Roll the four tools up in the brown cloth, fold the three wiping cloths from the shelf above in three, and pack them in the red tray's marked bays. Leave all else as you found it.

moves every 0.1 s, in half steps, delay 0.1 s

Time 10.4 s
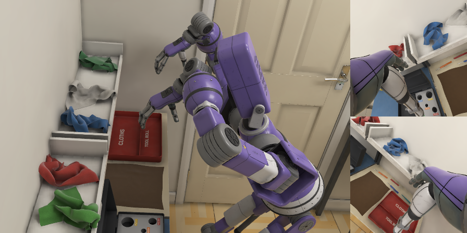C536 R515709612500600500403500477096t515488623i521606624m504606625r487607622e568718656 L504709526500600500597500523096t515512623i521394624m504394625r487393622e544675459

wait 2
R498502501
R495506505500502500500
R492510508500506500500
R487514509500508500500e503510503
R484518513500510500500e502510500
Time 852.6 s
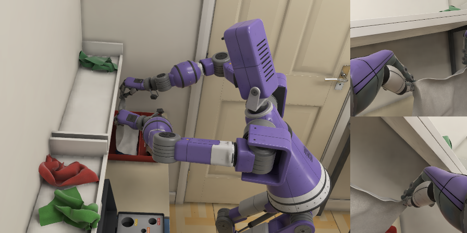C536 R462778661452586518415450516000t516543625i525551626m505545625r490543555e575729670 L463779612459576551586550495000t515461625i525453625m503455625r490457556e512729516

R512514501498500493500 L512514501497500495500
R513514499498502493500 L512514501497500495500
R512512501499500496500 L512514501497500495500
R512512501500500494500 L512512501495500495500
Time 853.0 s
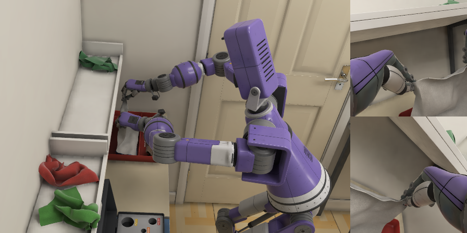C536 R465781661457588517413454517000t516543625i525551626m505545625r490543555e576729671 L466782611462578549588547494000t515461625i525453625m503455625r490457556e512730516

R514514502500500494500 L514512502496500493500
R513510499500500494500 L514512502498500493500
R515514500500500494500 L514512502497500495500
R514510502498500493500 L514510502497500495500
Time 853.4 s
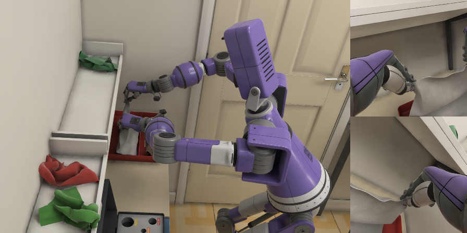C536 R468784661460590517411458517000t516543625i525551626m505545625r490543555e577729671 L469785612465581547590543493000t515461625i525453625m503455625r490457556e512731517

R514512502e507490504 L514510502497500495500
R515510500499500496500 L515512500498498493500
R515512500500500494500 L515512500496498493500e500494506
R514510502498500493500 L514510502496500493500
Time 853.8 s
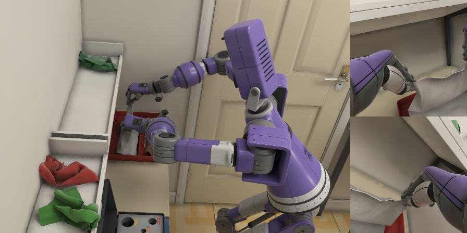C536 R471786661463592516410461517000t516543625i525551626m505545625r490543555e578728672 L472788612468583545592539493000t515461625i525453625m503455625r490457556e513731517

R514510502498500493500 L514510502
R515512500500500494500 L514510502497500495500
R515512500500500494500 L515510500498500493500
R514512502500500494500 L514510502498500493500
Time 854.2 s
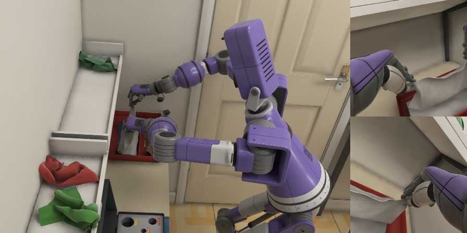C536 R474788661468593515408465518000t516543625i525551626m505545625r490543555e580727672 L475790612471586543593535492000t515461625i525453625m503455625r490457556e513731518

R514510502500500494500 L515512500495500495500
R515510500500500494500 L514510502495500495500
R515510500498500493500 L514510502497500495500
R514512502500500494500 L514510502498500493500
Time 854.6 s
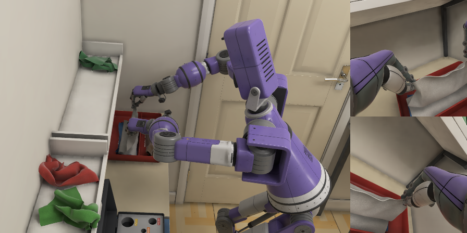C536 R477791661472595515406470518000t516543625i525551626m505545625r490543555e581727673 L478792612475588541595531491000t515461625i525453625m503455625r490457556e513731519

R514512502500500494500 L516512500498500493500
R514512502500500494500 L514510502497500495500e501496504
R514510502498500493500 L514512502497500495500e501496511
R515512500498500493500 L514510502495500495500
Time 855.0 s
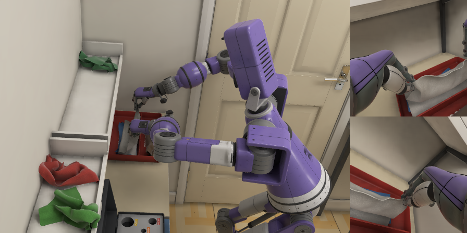C536 R480793661476596514405474518000t516543625i525551626m505545625r490543555e582727673 L481794612479589539596527491000t515461625i525453625m503455625r490457556e513732520

R515510500 L515512500496500493500
R513510499499500496500 L512508501
R510508501499500496500 L510508501499500496500
R506506500499500496500 L508506500
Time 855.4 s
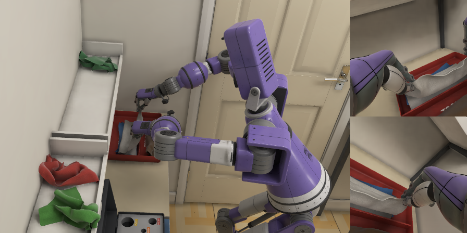C536 R483795661480597513404477518000t516543625i525551626m505545625r490543555e583727673 L484796612482591537597523490000t515461625i525453625m503455625r490457556e513731521

R506504501 L506504500499500498500
L502502500
hold
hold
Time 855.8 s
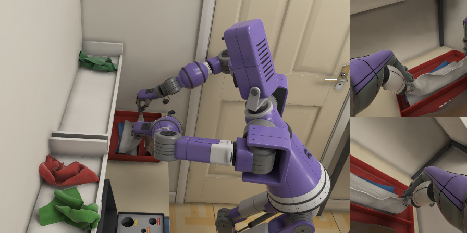C536 R484796661481597512404479518000t516543625i525551626m505545625r490543555e583726674 L485797612484592537597521490000t515461625i525453625m503455625r490457556e513732521

hold
hold
hold
hold
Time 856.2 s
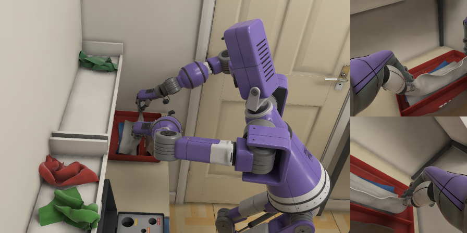C536 R484796662481597512404479518000t516543625i525551626m505545625r490543555e583726674 L485797612484592537597521490000t515461625i525453625m503454625r490457556e513732521

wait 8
R500504500 L500502500
R500506500500500498500 L500506500499500498500
R500512500 L500512500
R498514500501500496500 L500514500497498497500
R498518500499500496500 L498516500497498495500
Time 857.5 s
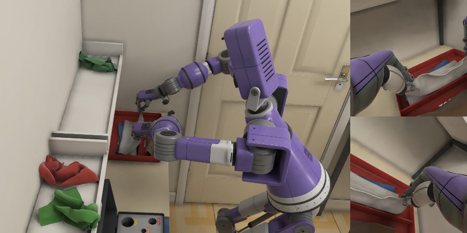C536 R484797662482598513404480519000t516543625i525551626m505545625r490543555e583727673 L485799612485592536597520490000t515461625i525453625m503454625r490457556e514733522

R496518499499500496500 L496516499497500495500
R494518500499500496500 L494516499497500495500
R490516499499500496500 L490516499497500495500
R486514498499500496500 L485514500497500495500
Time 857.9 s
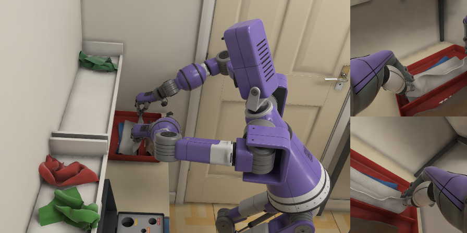C536 R484801661485598512403483519000t516543625i525551626m505545625r490543555e580728672 L484802612487593534598517490000t515461625i525453625m503454625r490457556e514734523

R484512498 L484512500
R484510500501500496500 L484508500499502498500
R484510500499500496500 L482508499497502495500e501496504
R484510500499500496500 L482508499e500494506
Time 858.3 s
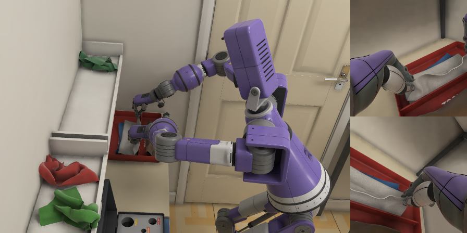C536 R481804661488599512403486518000t516543625i525551626m505545625r490543555e576729671 L482804612490594532598514489000t515461625i525453625m503454625r490457556e514735523

R482510499499500496500 L484510500497500497500
R484512500 L484510500497500495500
R484512500499500496500 L484510500
R485514500e478500488 L484512500499500498500
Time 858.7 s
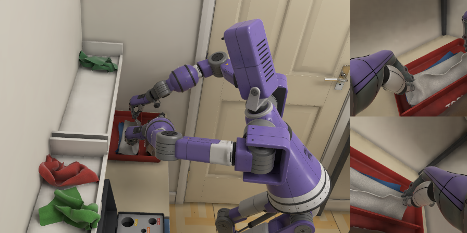C536 R477806661491599511402489519000t516543625i525551626m505545625r490543555e572729668 L478807612493595530599511489000t515461625i525453625m503454625r490457556e515735525

R484512500501500496500e477498486 L484514500499500498500
R485514500501500496500e477500486 L484514500497500495500
R486514498 L485514500
R488516499499500498500 L488518499497500497500
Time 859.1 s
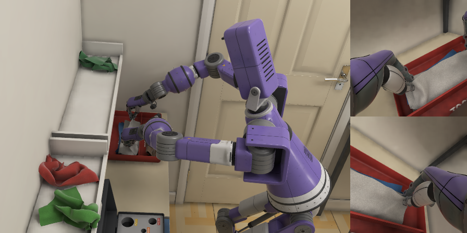C536 R474809661494599511402492519000t516543625i525551626m505545625r490543555e567729666 L475809612495596529599508488000t515461625i525453625m503454625r490457556e515736526

R485514500499500498500 L486516498499500498500
R485516500499500496500 L485514500499500496500
R488516499 L485514500
R490514499501500496500 L487512501497500497500e506518508
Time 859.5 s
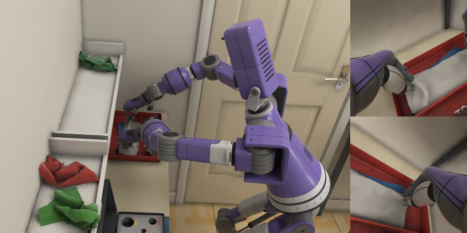C536 R471812661496599510402494519000t516543625i525551626m505545625r490543555e563731663 L472812611498596528599506488000t515461625i525453625m503454625r490457556e516738528

R492512500 L490512499e507522504
R492508500500500498500 L492508500499500498500e506520501
R494506500 L494506499e504514501
Le502508500
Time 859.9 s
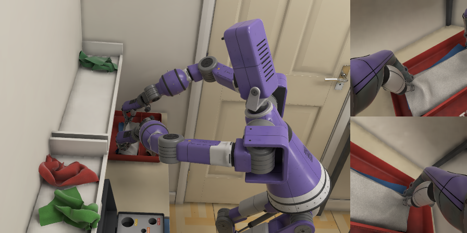C536 R470814661498599510402496519000t516543625i525551626m505545625r490543555e560732661 L470815612500597526599504488000t515461625i525453625m503454625r490457556e518742529

hold
hold
hold
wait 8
R500500500498500500500
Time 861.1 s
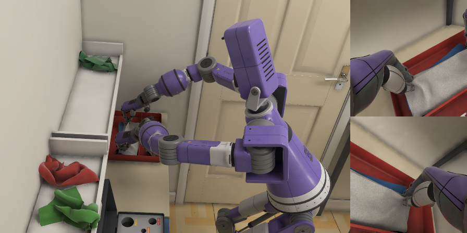C536 R469815661498599510402496519000t516543625i525551626m505545625r490543555e560732660 L469815611500596526599503488000t515461625i525453625m503454625r490457556e518743529

hold
hold
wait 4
Rt501518493i496489496m500494496r500500501 Lt502482493i497507497m502506496r500500501
Rt500506497i498499499m501504499r500499504 Lt501493497i500496501m503497499r500501504
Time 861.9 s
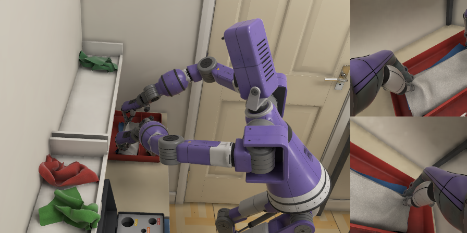C536 R469815661498600509402496519000t516543625i525551626m505545625r490543556e560732660 L469815611500596526599503488000t515461625i525453625m503454625r490457556e518743529

Rt499489500i500511500m502517501r500497507 Lt500508499i500485502m502484501r500501505
Rt499482499i499515499m502524502r500498506 Lt500515500i499479501m501479501r500503507
Rt499479499i499517498m502522501r500499506 Lt499517500i499480499m500479500r500502507
Rt499487500i499512499m501512500r500500504 Lt500511501i499488499m500488500r500501505
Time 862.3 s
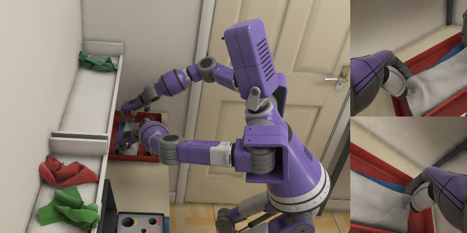C536 R469815661498600509402496519015t515532625i525562626m506563626r490540562e560732660 L469815611500596526599503488017t515470624i524438626m506437626r490460562e518743529

Rt500495500i499505500m500503499r500500503 Lt500503500i500496500m500496500
hold
Rm500499500 Li500501500
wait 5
R500498500 L500498502
R498496500 L498496501e500508498
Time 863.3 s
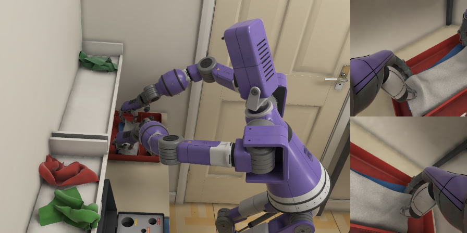C536 R469815661498600509402496519031t515524624i523570625m506570625r490540566e560732660 L469815611500596526599503488030t515476624i524431626m506430626r490460566e518743529

R498494500 L498494501e501510496
R498494500 L496494499498500500500e501508496
R496490501 L496490501
R492492500 L494492500
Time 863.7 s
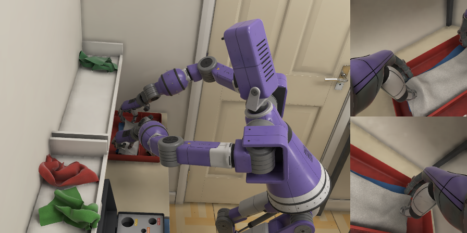C536 R469814661498600509402496519031t515524624i523570625m506570625r490540566e560732660 L469814611500597526599503488030t515476624i524431626m506430626r490460566e518744528

R490490499 L492490500
R490492499 L490492499e502506499
R492492500 L490492499e502510499
R492492500 L492494500e502508499
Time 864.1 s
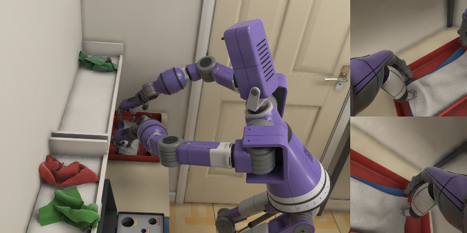C536 R467812661498600509402497519031t515524624i523570625m506570625r490540566e559731660 L467812612500597526599503488030t515476624i524431626m506430626r490460566e518744528

R494492500502500500500 L494492500
R492490500 L494490500501500502500
R494492499 L494490499
R494492499500500502500 L494492499
